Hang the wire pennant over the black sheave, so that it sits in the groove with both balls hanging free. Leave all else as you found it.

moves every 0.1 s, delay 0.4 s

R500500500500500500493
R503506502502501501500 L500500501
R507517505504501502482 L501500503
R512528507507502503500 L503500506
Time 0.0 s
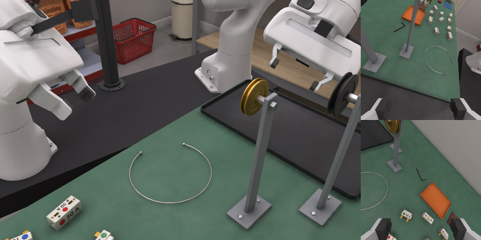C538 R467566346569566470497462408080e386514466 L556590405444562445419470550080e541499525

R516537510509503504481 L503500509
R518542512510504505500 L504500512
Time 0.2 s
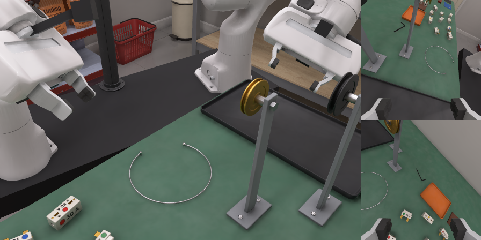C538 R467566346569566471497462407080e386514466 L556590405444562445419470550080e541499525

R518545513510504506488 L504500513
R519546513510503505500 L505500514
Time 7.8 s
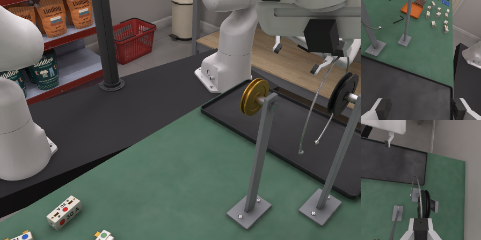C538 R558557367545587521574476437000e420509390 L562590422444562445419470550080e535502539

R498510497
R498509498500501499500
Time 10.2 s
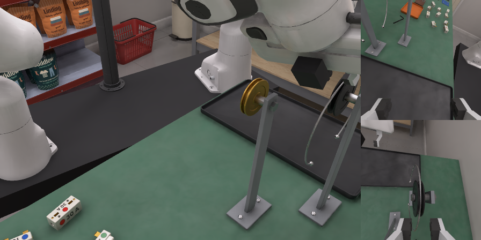C538 R556564360556579525566476429024e417510386 L562591422444562445419470550080e535502539

R472491509500500501508e514497574
R473490506
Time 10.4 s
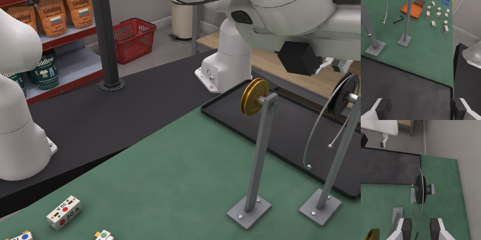C538 R549556359556579525566476429025e413507391 L562590422444562445419470550080e536502539

R478490504
R489495504
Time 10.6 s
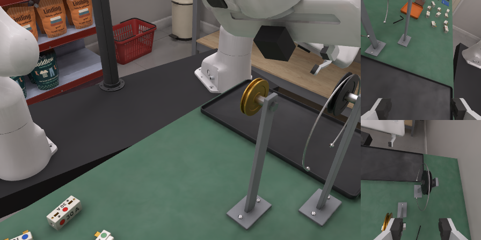C538 R542553360556579525567476429048e411502405 L562590422444562445419470550080e536502539

hold
hold
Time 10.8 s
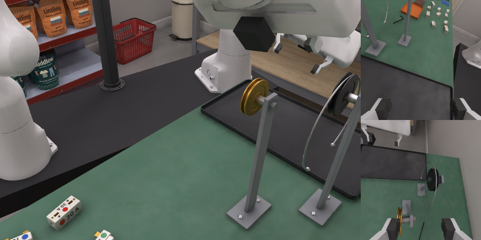C538 R536551362556579525566476429056e414502422 L562590422444562445419470550080e535502539

hold
hold
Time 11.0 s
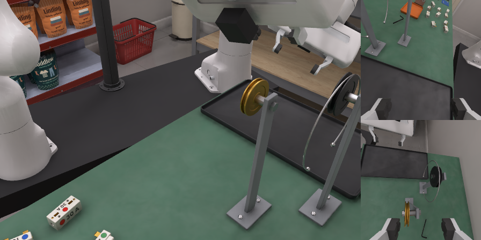C538 R532549363556579525566475429056e415502430 L562590422444562445419470550080e536502539

hold
hold
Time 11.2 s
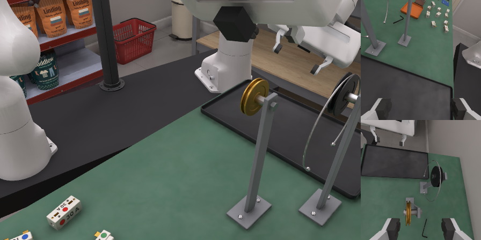C538 R531549363555579525566476429056e414502431 L562590422444562445419470550080e535502539

hold
hold
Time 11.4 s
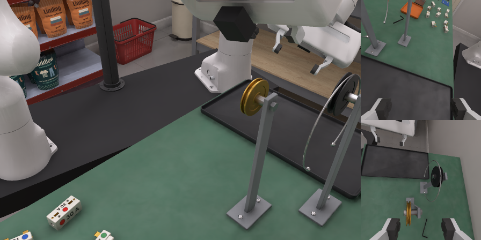C538 R531549363555579525567476429056e414502431 L562590422444562445419470550080e535502539

hold
hold
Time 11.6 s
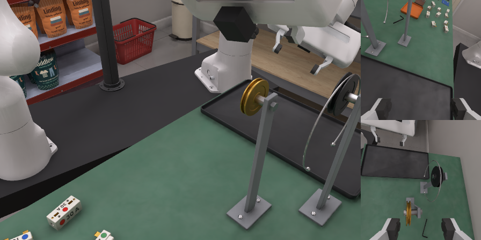C538 R531549363555579525567476429056e414502430 L562590422444562445419470550080e535502539

hold
hold
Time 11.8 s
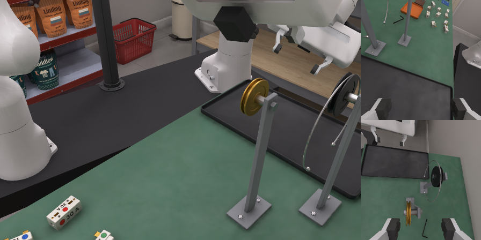C538 R531549363555579525567476429056e414502430 L562590422444562445419470550080e535502539

hold
hold
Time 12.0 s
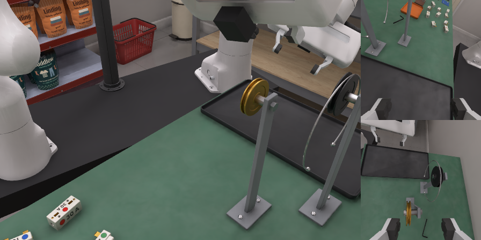C538 R531549363555579525567476429056e414502430 L562590422444562445419470550080e535502539

done
